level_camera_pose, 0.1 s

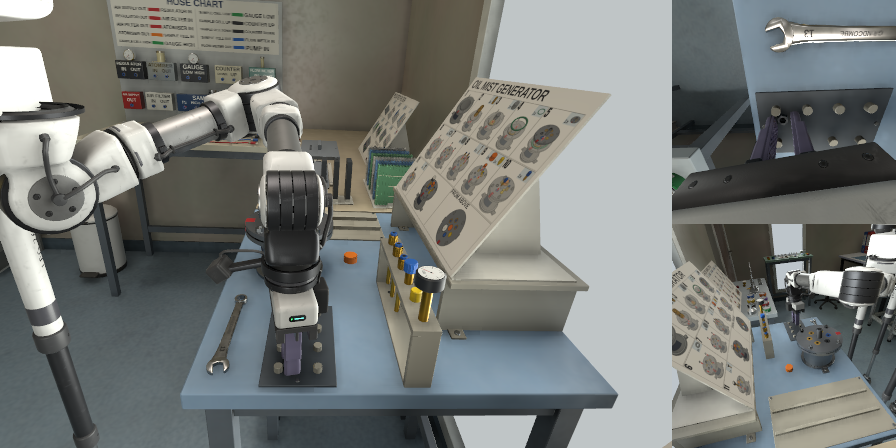R -42 369 392, 0 100 0, -24 0 97, 20. Camera 1237, 2 40 92, 100 -5 0
R490592348500600500476500597020

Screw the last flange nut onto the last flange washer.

R490592348500600500476500597017
